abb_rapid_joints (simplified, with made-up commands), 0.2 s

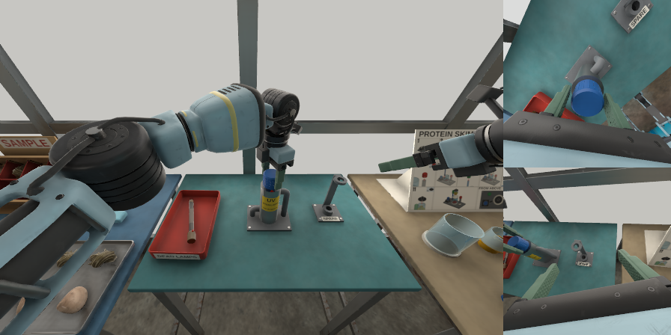R joints 97 72 -42 118 -100 77 23, 538 -341 289, 66 24 -72, 35 -94 0, 110. L joints 129 -6 -94 49 -80 92 -7, 595 -46 186, 2 0 -100, -88 -47 -1, 60. Torso joints 385. Base. Head 2 36. Camera 209 2 504, 81 2 -59, 3 -100 0
T_ROB_R: MoveAbsJ [97.1,71.9,-41.8,118.1,-100.2,76.7,22.6], v10, fine, tool0;
T_ROB_R: g_MoveTo 110.0;
T_ROB_L: MoveAbsJ [128.8,-6.0,-94.1,48.8,-79.6,92.3,-7.1], v10, fine, tool0;
T_ROB_L: g_MoveTo 59.6;
Set_torso [385.5];
Set_base [0.0,0.0,0.0];
Set_head [1.6,36.0];

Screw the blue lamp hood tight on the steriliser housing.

T_ROB_L: MoveAbsJ [129.2,-5.9,-94.9,49.0,-78.8,91.8,19.9], v20, fine, tool0;
Set_base [-0.2,-0.1,0.0];
